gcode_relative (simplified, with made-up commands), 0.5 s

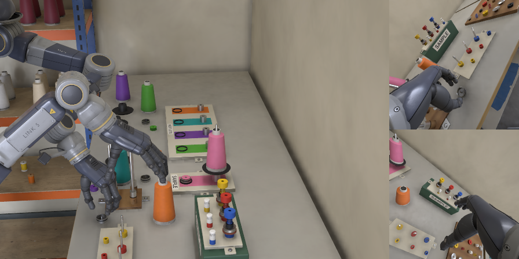R 478 -406 1086, 0 0 -100, 100 -1 0, 96, tips 15 -12 123, 21 106 124, 4 106 125, -13 107 122, -28 104 102. L 372 -203 882, 4 -2 -100, -86 51 -4, 39, tips 15 -20 124, 23 -74 126, 6 -74 125, -10 -40 66, -21 -39 60. Base. Camera 530 -1515 1693, 6 91 -41, 100 -8 -1

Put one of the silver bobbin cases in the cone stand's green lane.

T2 G91 G1 X0.2 Y-0.4 Z-23.6 A0.0 B0.0 C0.0 S27.8
T2 M100 (thumb) -0.2 -7.2 -0.1
T2 M100 (index) 0.7 8.1 0.2
T2 M100 (middle) 0.5 7.3 0.0
